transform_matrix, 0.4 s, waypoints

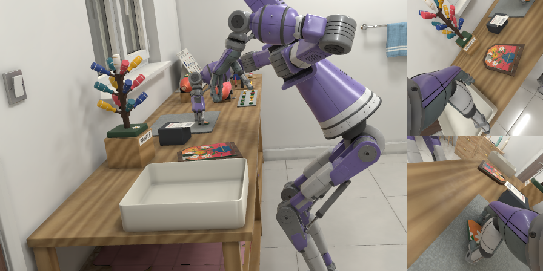R 547 -246 9, 2 -9 -100, -26 96 -9, 30, tips 16 16 107, 16 78 108, 6 43 74, -10 40 66. L 231 412 285, -27 18 -94, -94 16 30, 96, tips 15 12 123, 21 -106 124, 4 -106 125, -12 -107 122. Base. Camera -87 1833 560, 28 -92 -27, -96 -26 -11
right matrix: -0.964 -0.264 0.022 0.547 -0.265 0.960 -0.090 -0.246 0.002 -0.092 -0.996 0.009; gripper: 0.030; thumb: 0.016 0.016 0.107; index: 0.016 0.078 0.108; middle: 0.006 0.043 0.074; ring: -0.010 0.040 0.066
left matrix: -0.211 -0.939 -0.271 0.231 -0.969 0.165 0.184 0.412 -0.128 0.302 -0.945 0.285; gripper: 0.096; thumb: 0.015 0.012 0.123; index: 0.021 -0.106 0.124; middle: 0.004 -0.106 0.125; ring: -0.012 -0.107 0.122
base: 0.000 0.000 0.000

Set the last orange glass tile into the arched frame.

right matrix: -0.964 -0.264 0.022 0.547 -0.265 0.960 -0.090 -0.246 0.003 -0.092 -0.996 0.009; gripper: 0.022; thumb: 0.017 0.022 0.106; index: 0.017 0.071 0.108; middle: 0.006 0.044 0.074
left matrix: -0.211 -0.939 -0.271 0.232 -0.969 0.165 0.184 0.412 -0.128 0.302 -0.945 0.285
